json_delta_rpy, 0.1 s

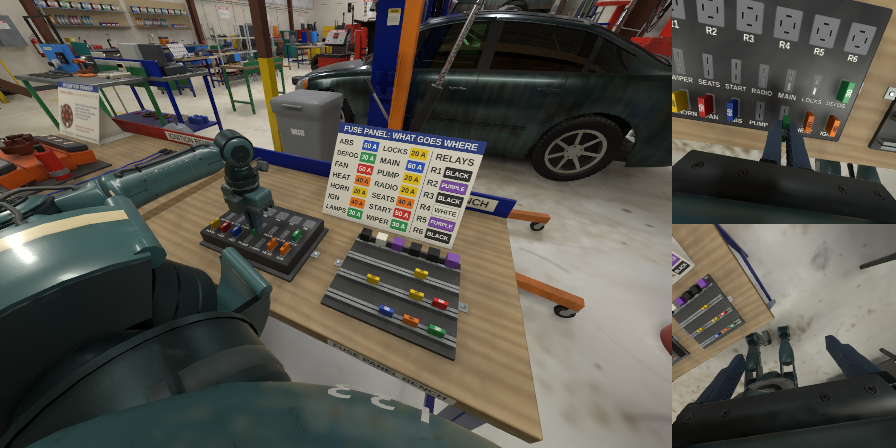R 393 -200 440, 0 0 -100, 0 -100 0, 110. L 275 507 102, -1 1 -100, 25 -97 -1, 8. Base. Head 43 40. Camera 91 58 486, 56 52 -64, 68 -73 0

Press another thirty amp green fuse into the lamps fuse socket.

{"left": {"position": {"x": -0.5, "y": 0.7, "z": -4.4}, "rotation": {"roll": 0.4, "pitch": -0.2, "yaw": 1.1}, "grip": 0.00}}
